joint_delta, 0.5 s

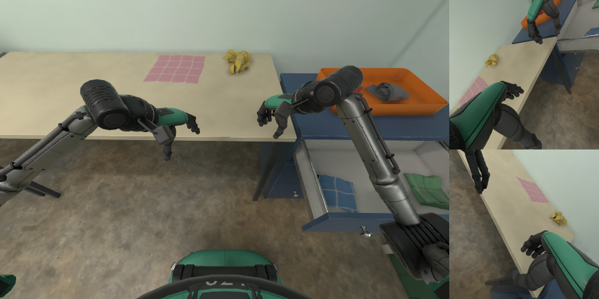R joints 33 31 -21 120 40 -89 7, 493 -135 885, -1 0 -100, 86 51 -1, 46, tips 15 17 125, 21 77 126, 4 77 125, -13 78 122, -28 79 109. L joints 38 51 -35 131 50 -78 22, 438 120 884, -1 0 -100, -83 56 1, 96, tips 15 12 123, 21 -106 124, 4 -106 125, -13 -107 121, -28 -104 102. Torso joints 215. Base. Head 0 45. Camera 147 1 1254, 59 0 -81, 0 -100 0

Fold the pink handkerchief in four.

R502499498498499499500501t500500500i500500500m500500500r500500500l500500500 L499501501499502502499500t500500500i500500500m500500500r500500500l500501501 B573563501
